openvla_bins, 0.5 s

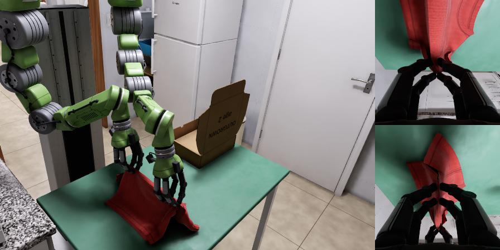R -200 152 989, 13 94 31, 68 -31 67, 1, tips 18 -7 147, 18 11 147, -18 9 148, -18 -7 148. L -45 230 870, 14 95 29, 68 -30 66, 1, tips 18 5 148, 18 -12 147, -18 -9 149, -18 6 149. Base. Camera 747, 7 -87 -48

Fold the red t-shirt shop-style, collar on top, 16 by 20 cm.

129 94 125 123 130 123 0 128 128 128 128 128 128 128 128 128 128 128 128 129 94 125 125 130 124 0 128 128 128 128 128 128 128 128 128 128 128 128 128 128 128
